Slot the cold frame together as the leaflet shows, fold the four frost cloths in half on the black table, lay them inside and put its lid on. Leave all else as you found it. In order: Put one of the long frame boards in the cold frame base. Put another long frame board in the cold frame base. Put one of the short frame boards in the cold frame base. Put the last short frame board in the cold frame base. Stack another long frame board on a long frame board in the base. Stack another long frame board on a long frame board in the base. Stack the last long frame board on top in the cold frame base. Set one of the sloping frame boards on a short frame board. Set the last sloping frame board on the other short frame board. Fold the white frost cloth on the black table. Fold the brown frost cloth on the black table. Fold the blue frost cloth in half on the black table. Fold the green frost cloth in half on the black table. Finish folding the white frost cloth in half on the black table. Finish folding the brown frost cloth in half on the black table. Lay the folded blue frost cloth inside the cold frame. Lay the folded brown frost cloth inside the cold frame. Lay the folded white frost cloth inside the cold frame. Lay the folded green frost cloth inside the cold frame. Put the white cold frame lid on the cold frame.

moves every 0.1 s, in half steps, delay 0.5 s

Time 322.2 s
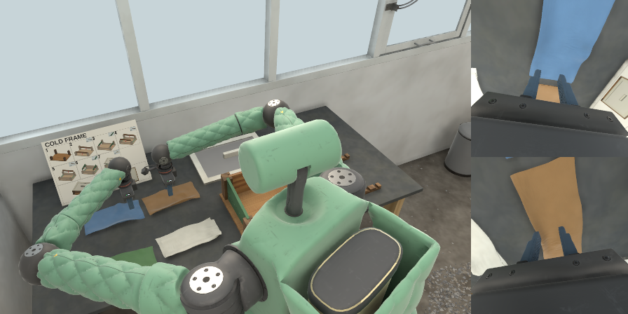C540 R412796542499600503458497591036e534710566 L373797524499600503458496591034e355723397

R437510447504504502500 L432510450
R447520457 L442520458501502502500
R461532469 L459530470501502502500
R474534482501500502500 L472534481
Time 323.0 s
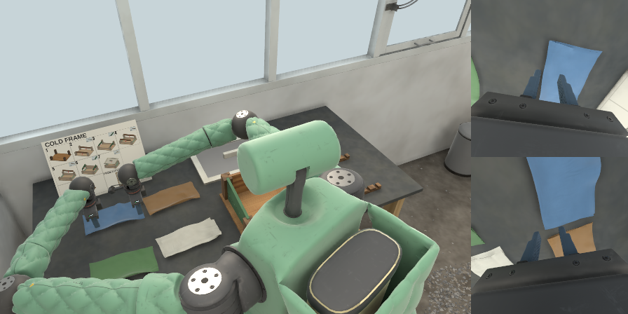C540 R385801520498600508463492592036e505715552 L343801504497600508463491592034e350723374

hold
R502496499
hold
L503496500
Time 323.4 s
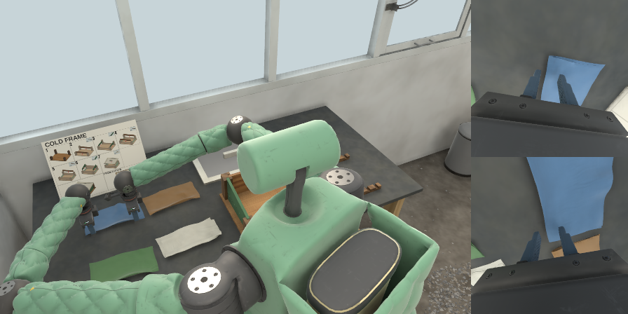C540 R382806519497600508463491592036e501717550 L340806502497600508463491592034e350725373

R504496502 L504494502
R506496501 L507494503
R506496501
L504496502
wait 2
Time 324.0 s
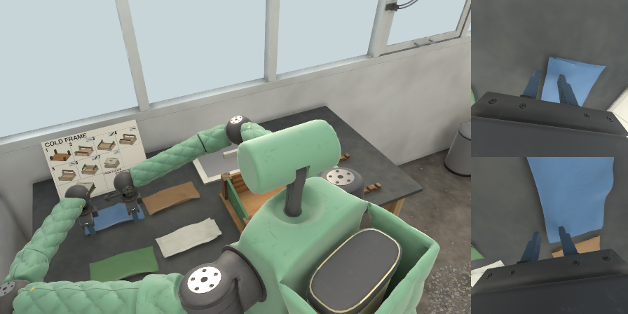C540 R382806519497600508463491592036e501717550 L340806502497600508463491592034e350725373

R503506500 L502504499
R503514500 L503512498
R503518500 L504518499
R503514500 L503516500
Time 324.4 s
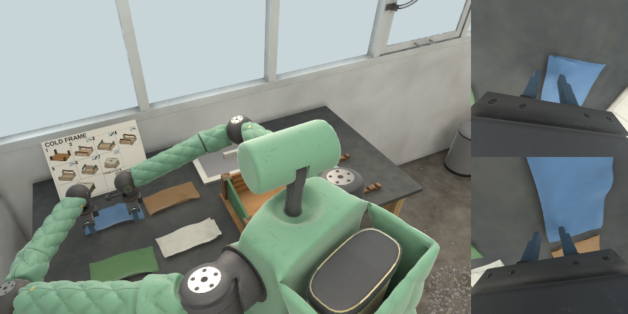C540 R382806519497600508463491592036e501717550 L340806503497600508463491592034e350725374

R503512500 L503512500
R503508498 L503508500
R503504498
hold
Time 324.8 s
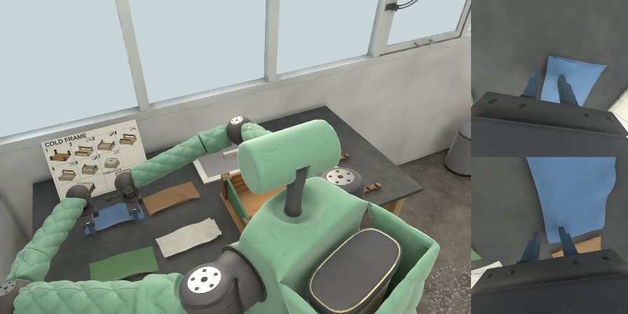C540 R382808519497600508462491592036e501719550 L340808502497600508463491592034e350726374

hold
R501502502500500500494 L501504502500500500496
R501504504500500500488 L501504504500500500490
R499504506 L500504507
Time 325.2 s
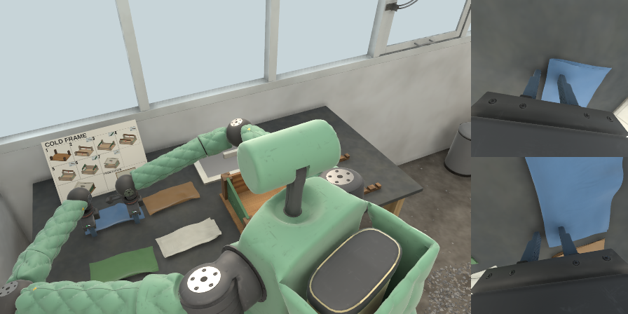C540 R382811519497600508463491592035e501720550 L340811503497600508463491592034e351727374

R499504508501500502482 L500502510503500500492
R498502511 L498502511
R498502511501500502497 L497502510503500500497
L499502508
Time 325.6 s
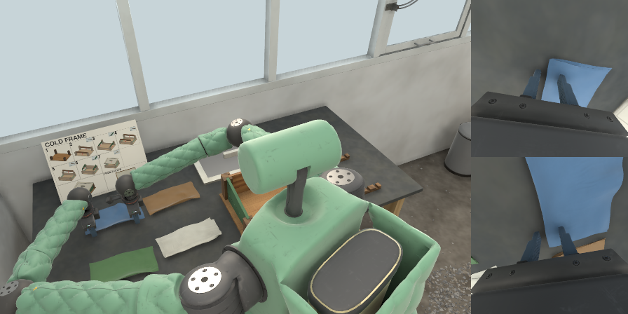C540 R382811519497600508463492592037e501720549 L340811503497600507463492592032e351727375

hold
hold
hold
hold
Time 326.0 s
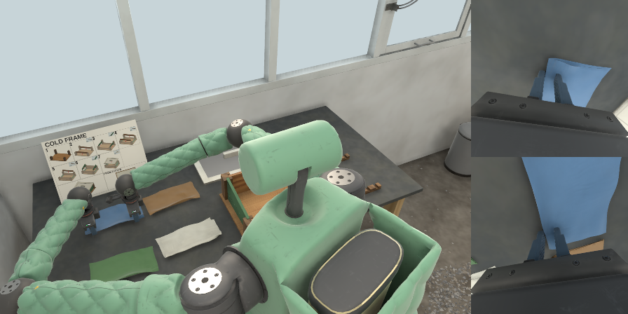C540 R382811520497600508462492592018e501721549 L340811504497600507463492592018e351728376

R501500504503502500492 L501502504501500502493
R499500508503502500491 L500500507501500502491
R498500511500500500491 L498500511503500500493
R498500511500500500494 L498500511503500500494
R501500509501500502494 L499504506
R504500505501500502495
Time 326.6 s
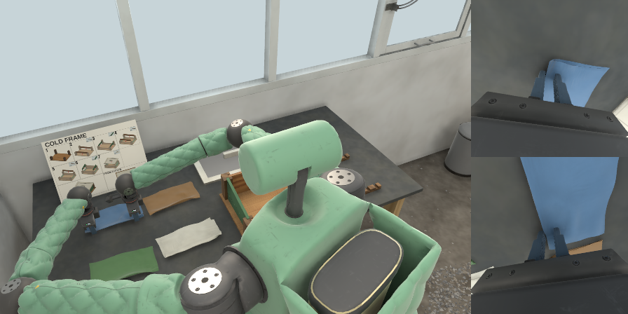C540 R382811521497600508462492592018e501721549 L340811504497600507463492592018e351728377

L501500502500500500500
hold
hold
hold
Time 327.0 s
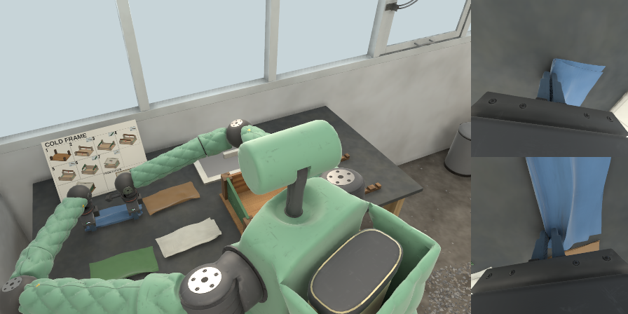C540 R381811523497600508463492593009e501721549 L339811506497600508463491592003e351728378

hold
R503492500499500498500 L501490502
R503482500 L501478502497500500500
R501468502497500500500e489490495 L500466503
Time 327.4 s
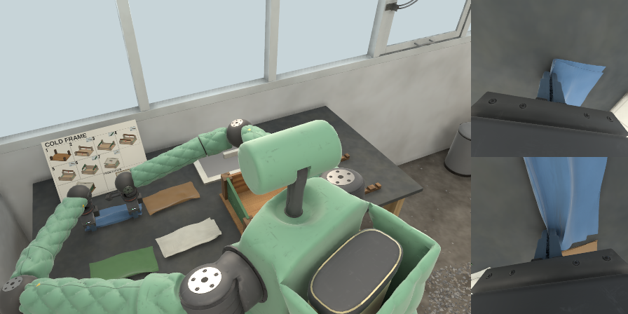C540 R381810523497600508463491592002e501720549 L339811506497600508463491592003e351728378

R504458502496500498500 L501458502497500500500e500484524
R502450503496500498500 L503452500496500498500
R502448503496500498500 L501444504494500499500
R501446504496500498500 L499444506494500499500
R499442508496500498500 L499442508496500498500
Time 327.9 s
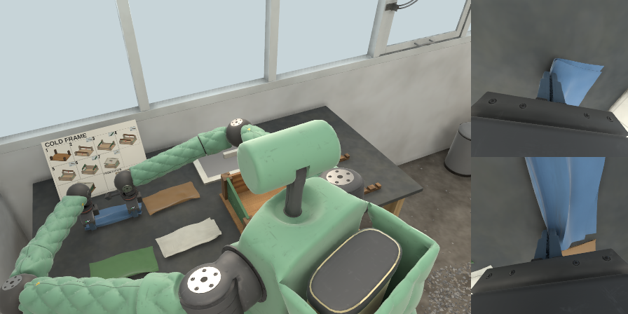C540 R380808523498600507463493593002e501719550 L339808507498600507463493593002e351726379

R499438508494500499500 L497440507496500498500
R500436507e490480497 L499436506496500498500
R502436503497500500500e486478495 L501434504
R503434500499500498500e485478493 L501434502497500500500
